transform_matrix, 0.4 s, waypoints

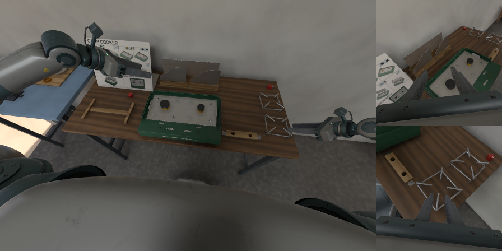R 521 -500 93, 42 39 -82, 68 -73 0, 32. L 575 270 325, 59 -50 -64, -64 -77 0, 69. Base. Head 8 60. Camera 119 8 691, 49 7 -87, 14 -99 0
right matrix: 0.597 0.682 0.423 0.521 0.560 -0.732 0.389 -0.500 0.575 0.004 -0.818 0.093; gripper: 0.032
left matrix: 0.491 -0.642 0.588 0.575 -0.408 -0.766 -0.496 0.270 0.770 0.004 -0.638 0.325; gripper: 0.069
base: 0.000 0.000 0.000
head: 0.136 1.047

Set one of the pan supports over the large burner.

right matrix: 0.604 0.675 0.423 0.529 0.554 -0.737 0.387 -0.490 0.573 0.000 -0.820 0.058
left matrix: 0.491 -0.642 0.588 0.575 -0.407 -0.766 -0.497 0.270 0.770 0.005 -0.638 0.325
